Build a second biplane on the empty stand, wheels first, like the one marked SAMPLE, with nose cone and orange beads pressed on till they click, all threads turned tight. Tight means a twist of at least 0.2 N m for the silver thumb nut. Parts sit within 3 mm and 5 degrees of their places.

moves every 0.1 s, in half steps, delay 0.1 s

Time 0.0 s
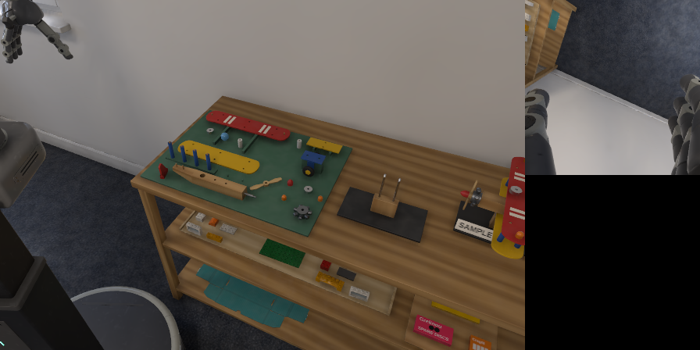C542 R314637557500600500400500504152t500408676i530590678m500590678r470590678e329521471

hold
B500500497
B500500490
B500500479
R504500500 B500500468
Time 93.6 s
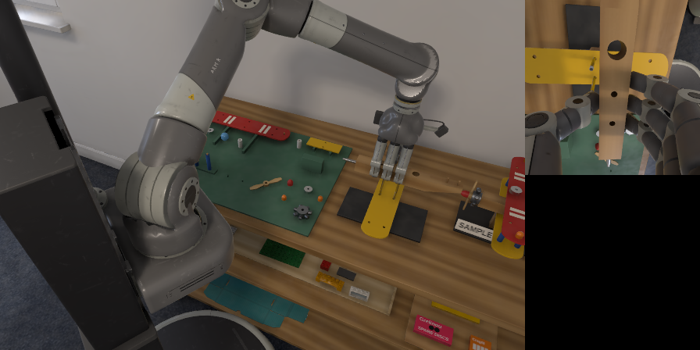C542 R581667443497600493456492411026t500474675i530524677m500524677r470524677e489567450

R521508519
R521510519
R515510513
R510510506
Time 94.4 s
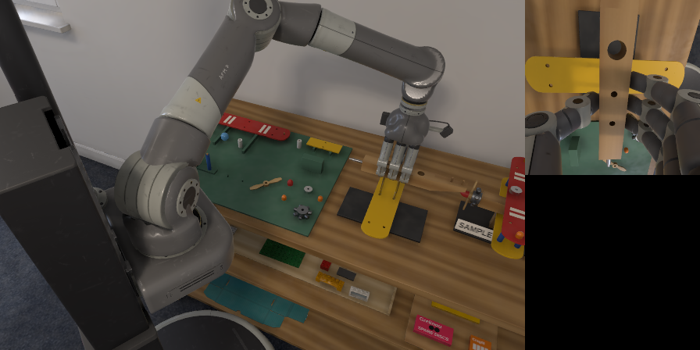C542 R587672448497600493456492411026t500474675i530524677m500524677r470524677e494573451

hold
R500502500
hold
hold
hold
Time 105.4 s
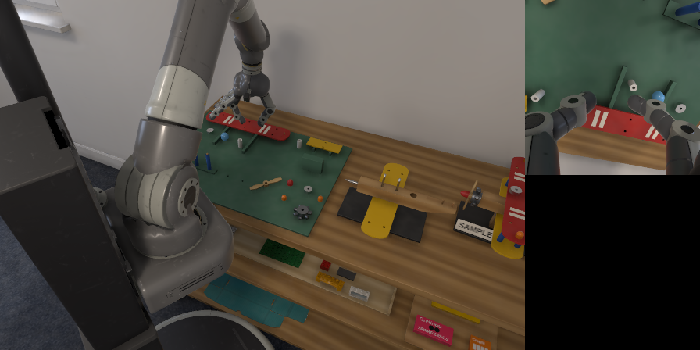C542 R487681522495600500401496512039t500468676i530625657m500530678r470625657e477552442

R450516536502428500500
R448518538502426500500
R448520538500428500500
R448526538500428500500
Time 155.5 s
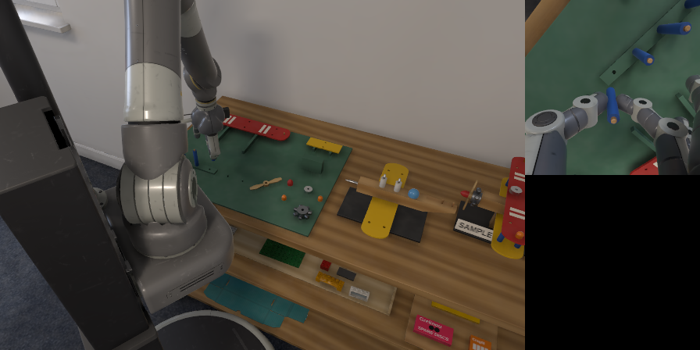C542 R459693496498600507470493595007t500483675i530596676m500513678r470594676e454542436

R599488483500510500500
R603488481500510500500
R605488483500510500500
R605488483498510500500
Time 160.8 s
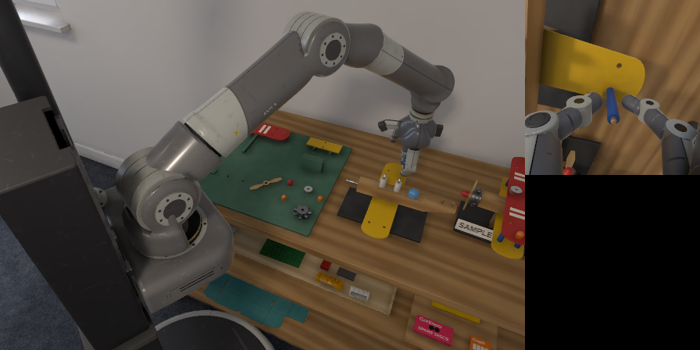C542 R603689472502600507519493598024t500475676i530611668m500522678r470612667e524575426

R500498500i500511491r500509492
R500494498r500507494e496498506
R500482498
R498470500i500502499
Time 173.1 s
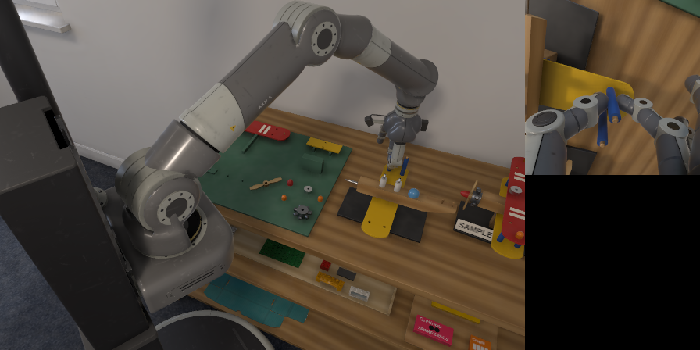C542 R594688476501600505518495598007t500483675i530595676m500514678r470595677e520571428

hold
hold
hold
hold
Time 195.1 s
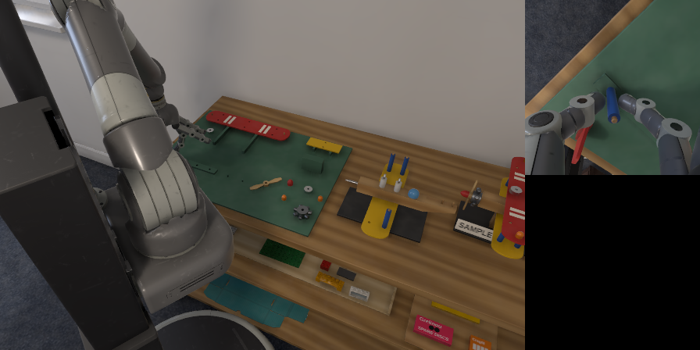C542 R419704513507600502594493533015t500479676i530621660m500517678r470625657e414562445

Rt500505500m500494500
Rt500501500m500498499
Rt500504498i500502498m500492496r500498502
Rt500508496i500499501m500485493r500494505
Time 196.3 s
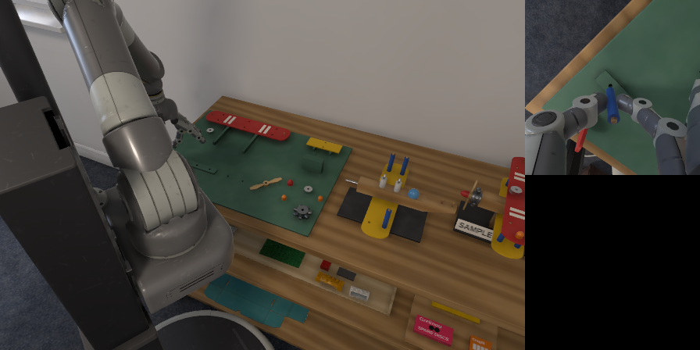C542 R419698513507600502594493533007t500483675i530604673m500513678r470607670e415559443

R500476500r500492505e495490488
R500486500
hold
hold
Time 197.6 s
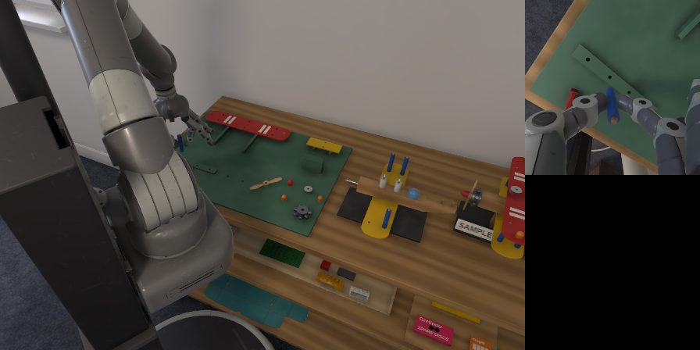C542 R432691505507600501598493519007t500483675i530603673m500513678r470598675e420550437

R589484446500526500500
R591484446498526500500
R591484446498528498500
R591484446498528498500
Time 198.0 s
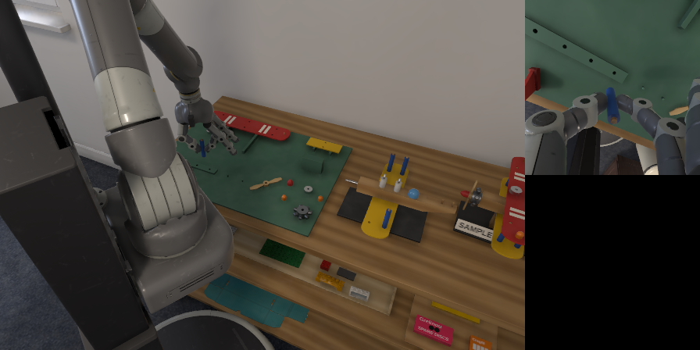C542 R453687493507600500600493499007t500483675i530603673m500513678r470598675e429543432

R589484446498526500500
R591484448498526500500
R593486448500528498500
R589486446500528498500
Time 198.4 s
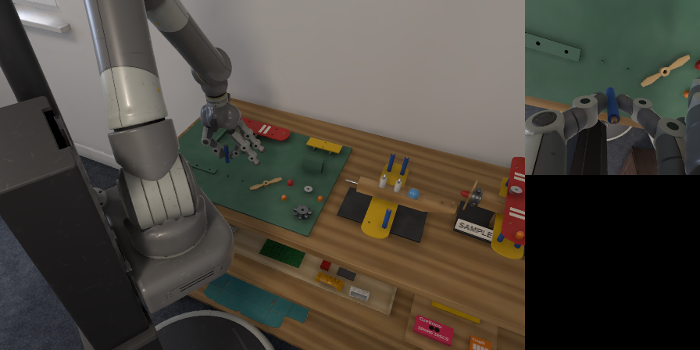C542 R473684481506600498597493478007t500483675i530603673m500513678r470598675e437538428

R589486446498526500500
R591488446498526500500
R593488446498528498500
R591488446500528498500e530498501
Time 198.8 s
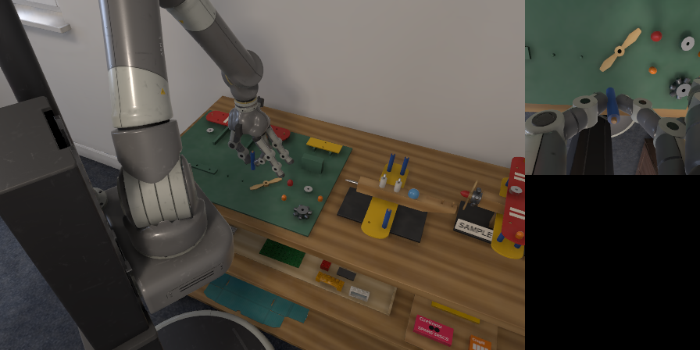C542 R490681471506600497591493460007t500483675i530603673m500513678r470598675e446535426

R591488448500526500500
R591490448498526500500
R591490446498528498500
R591490446500528498500
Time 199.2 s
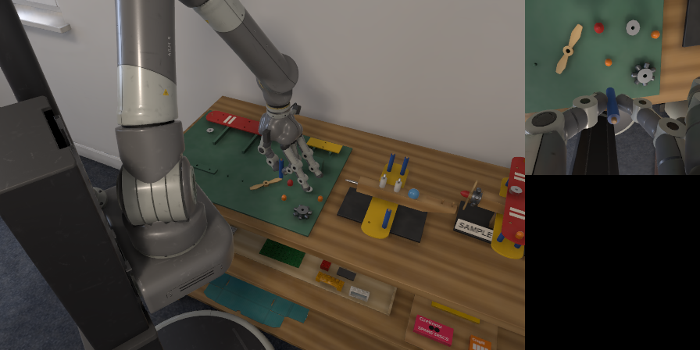C542 R511678459505600496581493442007t500483675i530603673m500513678r470598675e455535426

R591492446500528500500
R593494446498526500500
R591496446498526498500
R591496446500526498500
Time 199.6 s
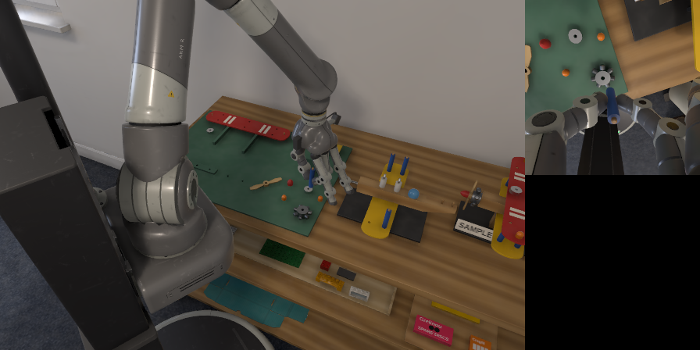C542 R534676445504600494564493424007t500483675i530603673m500513678r470598675e465537428

R591500446500528498500
R591508446500528500500
R587512450500526500500
R576518456500522498500
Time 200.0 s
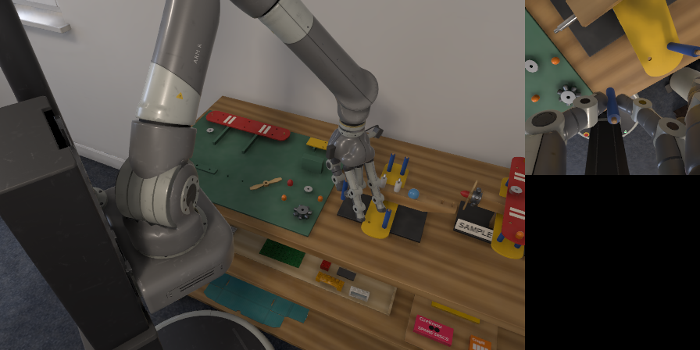C542 R554677433503600493547493412007t500483675i530603673m500513678r470598675e479542431

R560522465500518498500
R539520476500512498500
R525516485500506498500
R510510492
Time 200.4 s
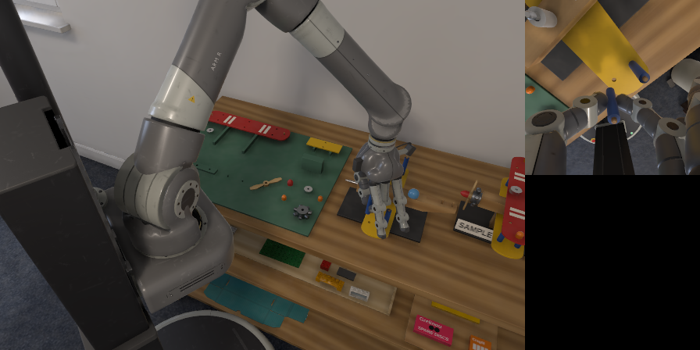C542 R568681425502600493534493406007t500483675i530603673m500513678r470598675e490549433

hold
hold
hold
R500504500
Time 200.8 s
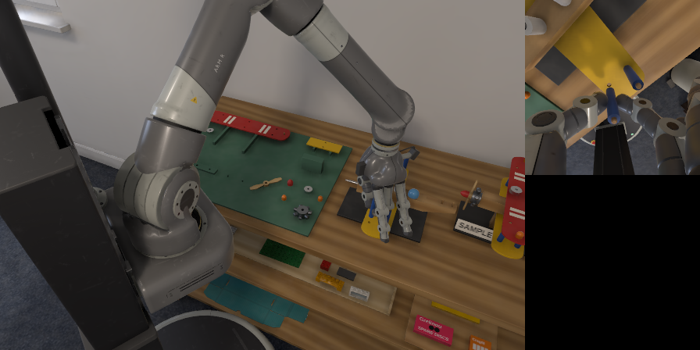C542 R569683424502600493533492406007t500483675i530603673m500513678r470598675e492550433

R500508500
R500514500
R498518500
R498518500
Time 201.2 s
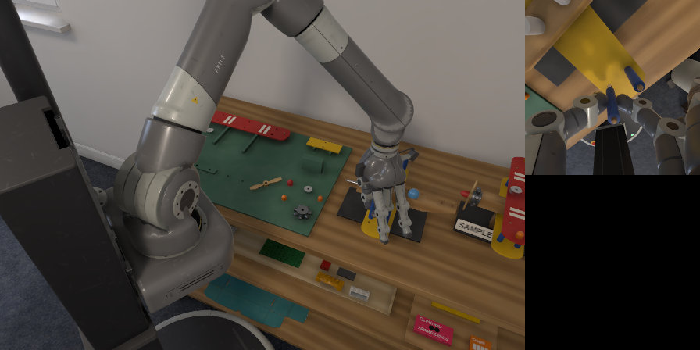C542 R569684424502600493533492406007t500483675i530603673m500513678r470598675e493551434

R500514500
R500510500
R500508500
R500506500
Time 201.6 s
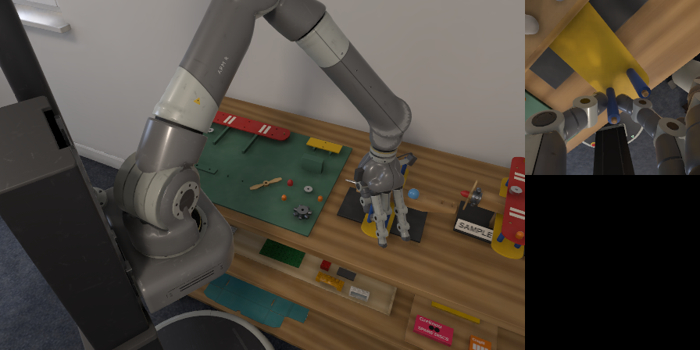C542 R569688424502600493533492406007t500483675i530603673m500513678r470598675e494553435

R500504500
hold
hold
Rt500508497i500504498m500487495
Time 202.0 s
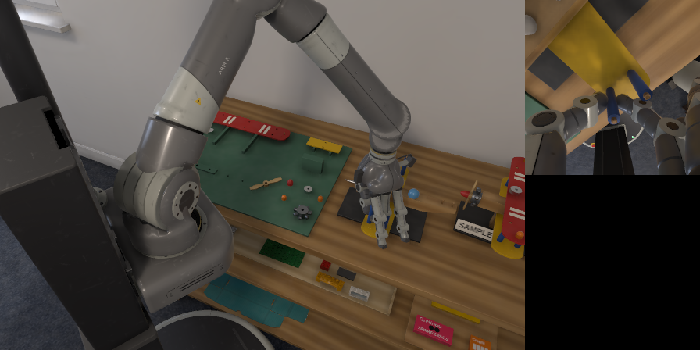C542 R569689424502600493533492406007t500483675i530603673m500513678r470598675e494553435

Rt500503499i500501499m500495498
Rt500499500i500501500m500501500
Rt500498500i500499501m500502500
Rt500496500m500503500
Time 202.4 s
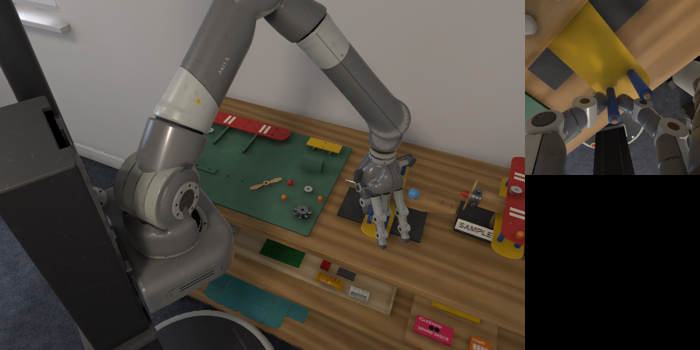C542 R569689424502600493533492406010t500482675i530604673m500515678r470598675e494553435

Rt500495500m500504500
Rt500493500i500510493m500507500r500513492
Rt500496500i500511492r500515491
Ri500516488r500515490
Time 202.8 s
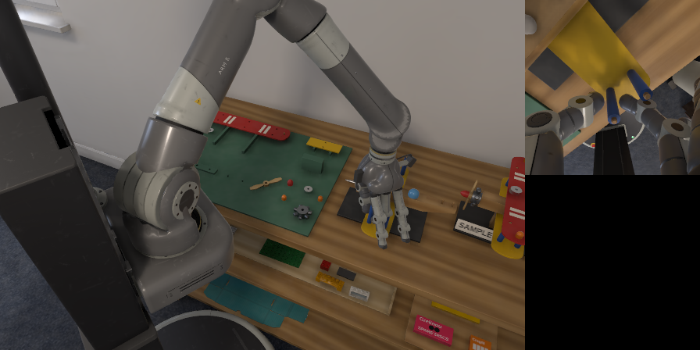C542 R569689424502600493533492406020t500476675i530607671m500520678r470604673e494553435

Rr500513490
Ri500510492r500511491
R500496500i500506495r500510492
R500490500i500504496
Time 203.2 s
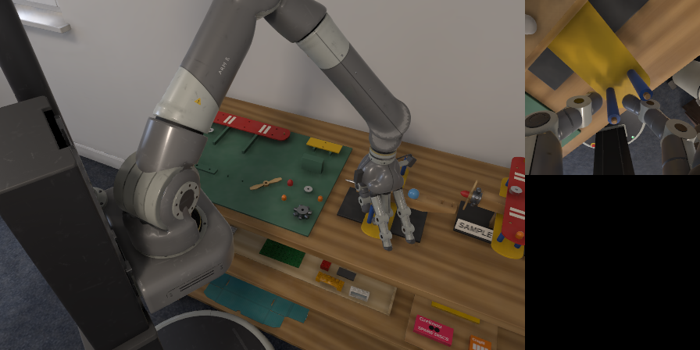C542 R569689424502600493533492406024t500475675i530620661m500523678r470618662e494553435

R498476500i500502498
R498462504r500501499
R496450510500498498500
R491442516500494500500
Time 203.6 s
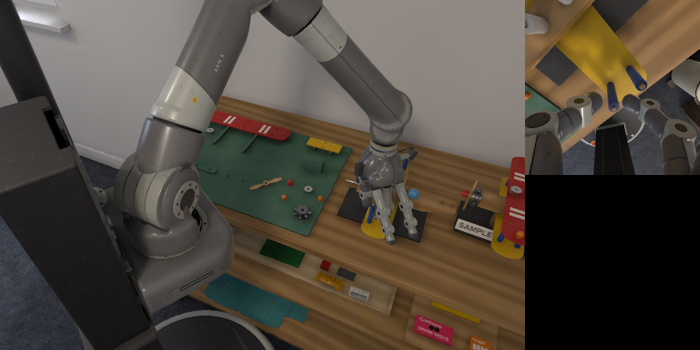C542 R569682425503600493533492406024t500475675i530624657m500523678r470624658e492550434

R480444531500486502500
R470452547500476500500t500495501m500504500
R457470566500468500500t500487501m500513500
R446484577500460502500t500479500m500521500e456486500
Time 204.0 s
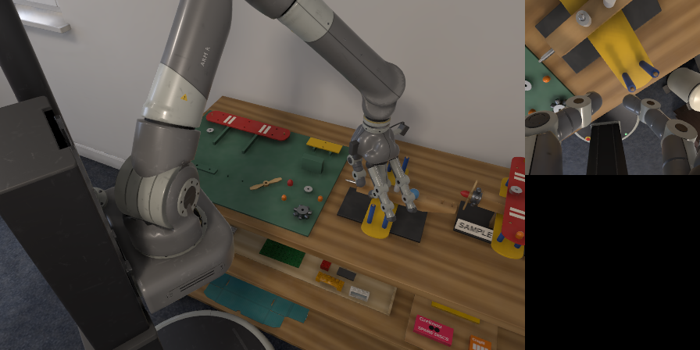C542 R565672431504600494543493410025t500475676i530624657m500523678r470624657e483543430

R444498583500456502500t500474500m500526500e460492506
R444506587500456502500
R442510587502456502500t500487500
R444512587502456502500
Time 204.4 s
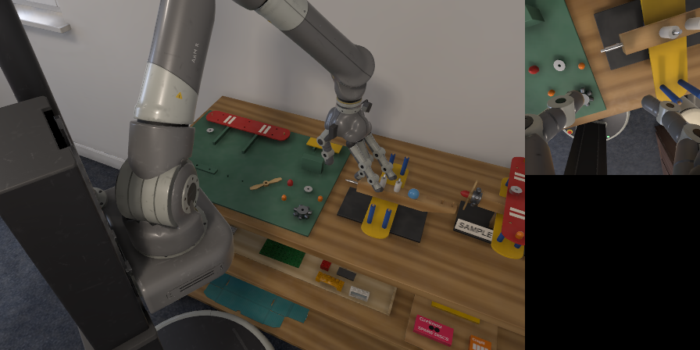C542 R551670452505600495573493432077t500450676i530624657m500550678r470624657e474541431

R444514585502456502500
R442516585502456502500
R442518585500456500500
R444518585500456500500
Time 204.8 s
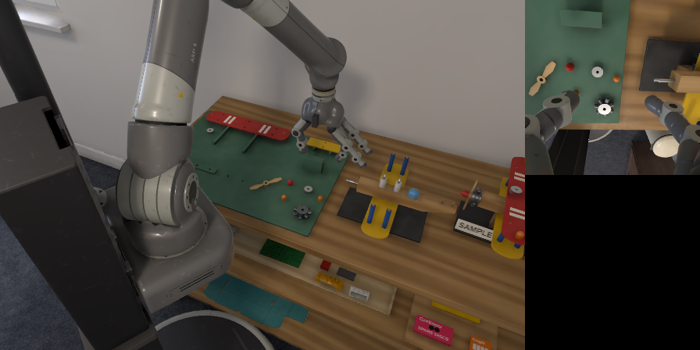C542 R540673469505600497590494457082t500446676i530624657m500552678r470624657e469542433

R444520585502458502500
R444520585502456502500
R444520585502456502500
R444522585502458502500
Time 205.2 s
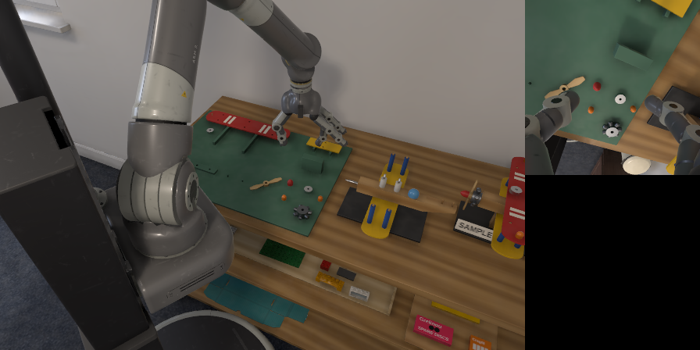C542 R525678491505600499600495495083t500446676i530624657m500552678r470624657e466546439

R444522583502458500500
R444522583502456500500
R444522585500456502500
R444524585500458502500e490542538
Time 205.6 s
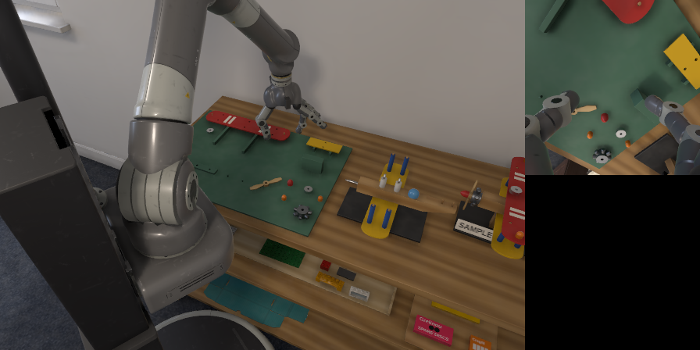C542 R513683510504600501596496529083t500446676i530624657m500552678r470624657e465552446

R446524585502458502500e488544537
R444524585502456502500e492546536
R446524583502456500500e496548534
R446526583502458500500
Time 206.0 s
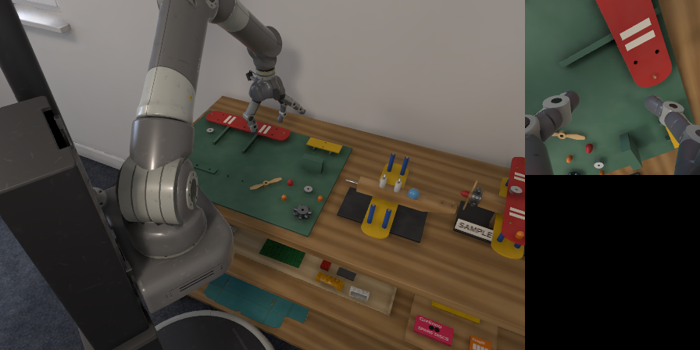C542 R500689530503600501581497559083t500446676i530624657m500552678r470624657e463562454

R444524583500458500500
R446524581500458500500
R450524574502462502500
R459520562502468502500
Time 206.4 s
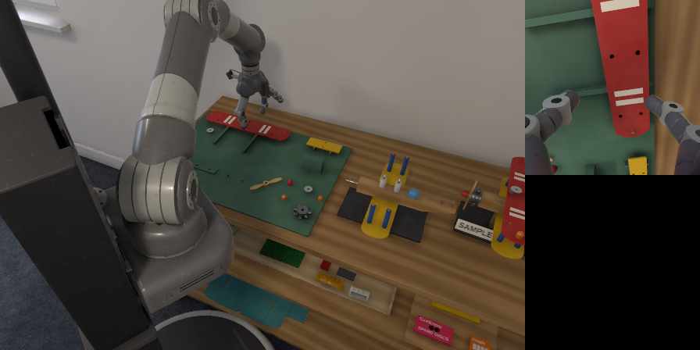C542 R489694546502600501560498580083t500446676i530624657m500552678r470624657e462577463

R474512545502478500500
R483508529502486500500
R491504514
hold
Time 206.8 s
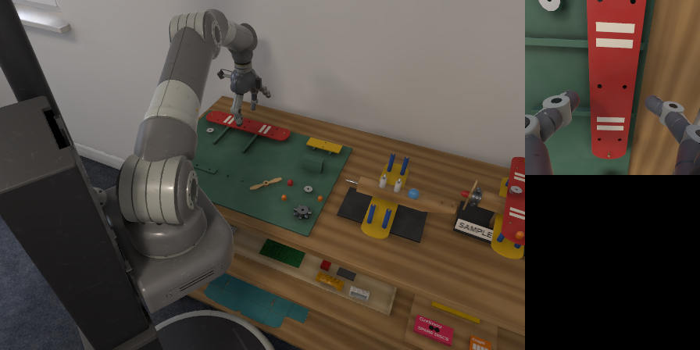C542 R482697557501600501544498590083t500446676i530624657m500552678r470624657e461588467

hold
hold
R502504500
R502510500
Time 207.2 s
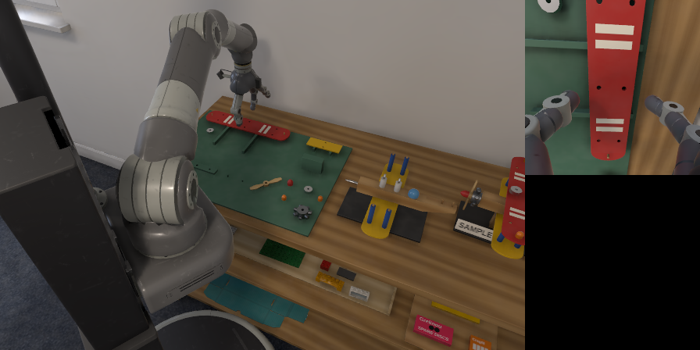C542 R482697557501600502544498590083t500446676i530624657m500552678r470624657e461589467

R500520500
R500526500
R500532498
R500532498
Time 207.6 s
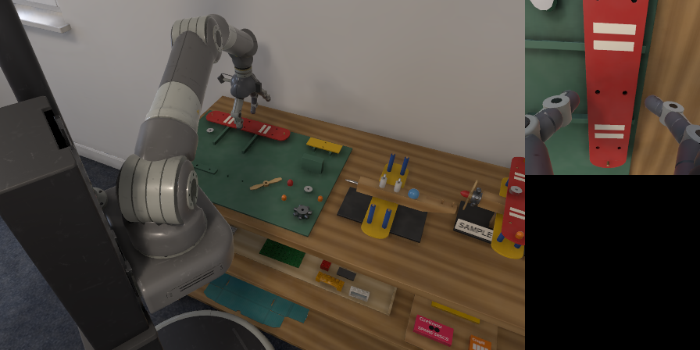C542 R482702557501600502544498590083t500446676i530624657m500552678r470624657e462591468

R500528500
R500522500
R502514500
R502506500
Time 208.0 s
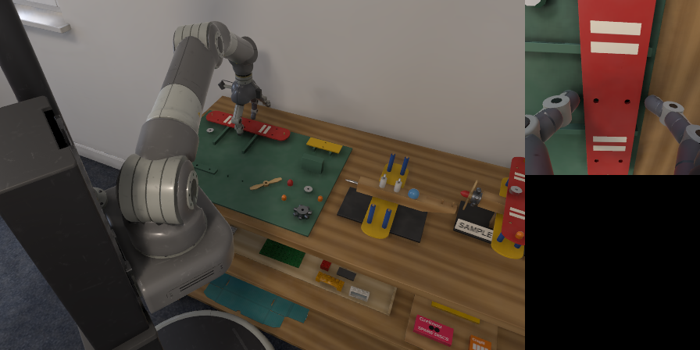C542 R482708557501600502544498590083t500446676i530624657m500552678r470624657e462595469

R500502500
hold
Rt500508500m500492500
Rt500512500m500488500
hold
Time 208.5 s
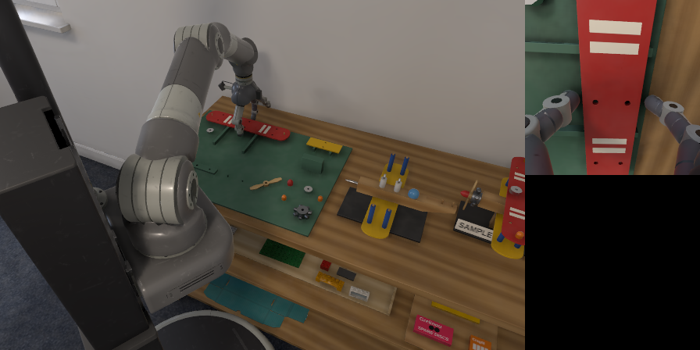C542 R482709557501600502544498590081t500447676i530624657m500551678r470624657e462596469

Rt500503499i500499501m500495499r500499501
Rt500506499i500494505m500488498r500494505
Rt500512497i500493506m500479495r500493506
R500498500t500514498i500492506m500478496r500492506
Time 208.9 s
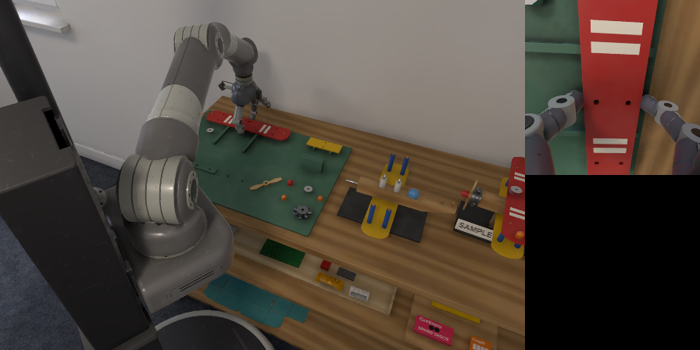C542 R482709557501600502544498590068t500453676i530623658m500544678r470623658e462596469

R500492500t500517497i500492506m500477495r500492506
R500484500i500492506r500492506
R500472498i500492505m500477495r500492505
R500464498i500492505r500492505
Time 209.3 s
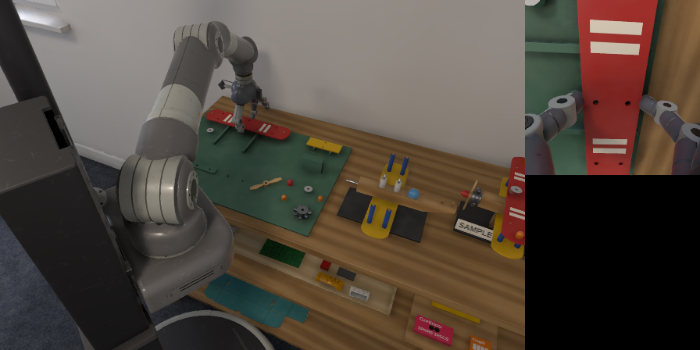C542 R482707557501600502544498590066t500454676i530614666m500543678r470613666e462595469

R500460500i500492505r500492505
R500466500i500492505r500492505
R500474500i500492505r500492505
R500486498i500492504r500493504
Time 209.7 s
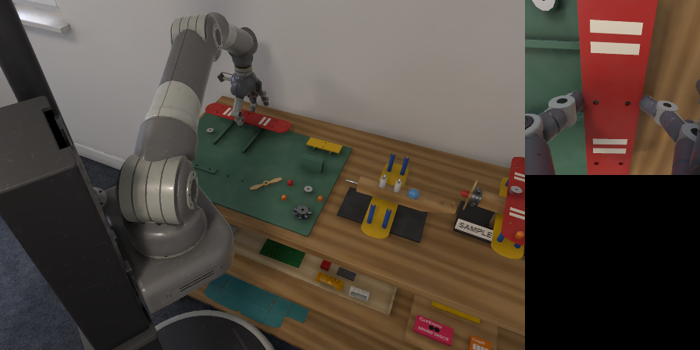C542 R482699557501600502544497590066t500454676i530604672m500543678r470604672e462589468

R500494500
hold
Ri500497501
hold
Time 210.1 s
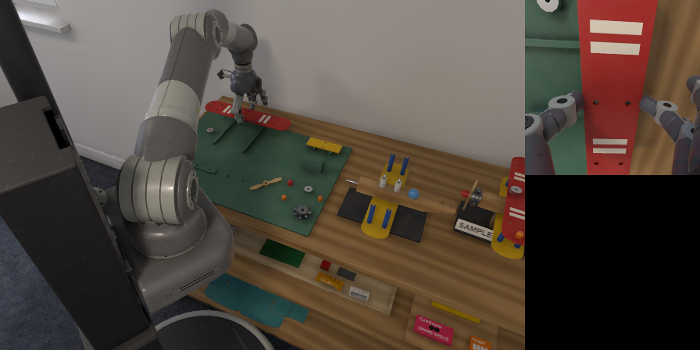C542 R482698557501600502544498590066t500454676i530596676m500543678r470598675e462589467

R504494494
R511488487500504500500
R519482475500510500500
R532476460500516500500
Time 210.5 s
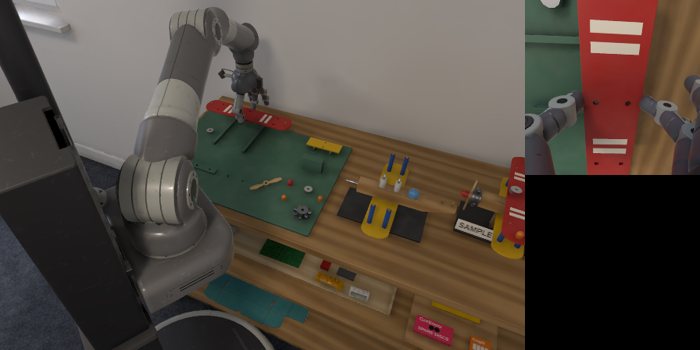C542 R483696556501600502545498589066t500454676i530594676m500543678r470598676e462586467

R545470444500522500500
R553466431500528500500
R560468423498530500500
R562470423498530502500e510442464
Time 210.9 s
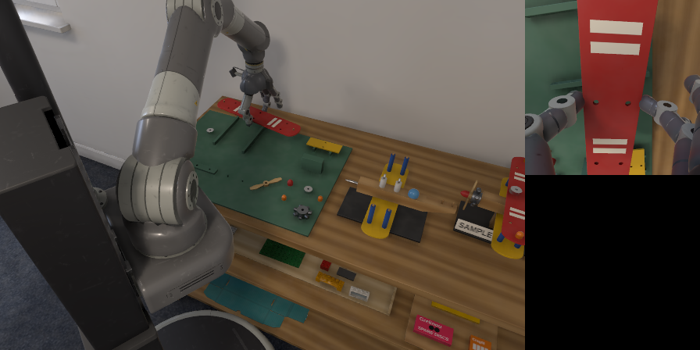C542 R492690544502600502559497581066t500454676i530594676m500543678r470598676e464573461

R562474423498530500500
R562476421498530500500
R560476421498532500500
R562476421498532500500
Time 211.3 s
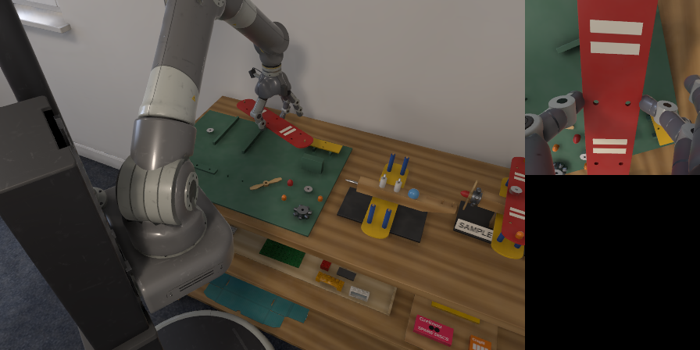C542 R508684524502600502579498562066t500454676i530594676m500543678r470597676e467560452

R562478421498530500500
R564480421500530500500
R562480421500532500500
R562480421498532500500
